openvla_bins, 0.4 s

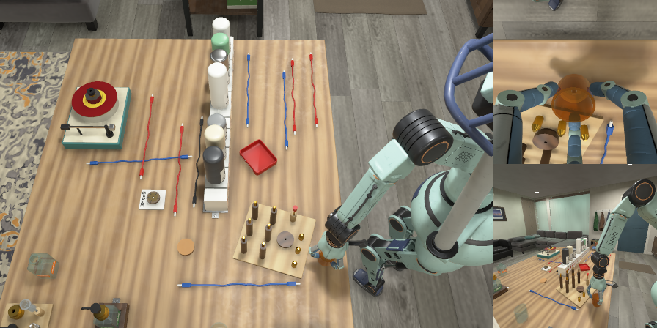R 267 300 1458, 0 50 87, -51 74 -43, 50, tips 0 -33 147, 27 15 147, -30 17 147. Base. Camera 1469, 0 -50 -87

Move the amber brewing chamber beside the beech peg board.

128 129 131 128 128 128 63 128 128 128 128 128 128 128 128 128 128 128 128
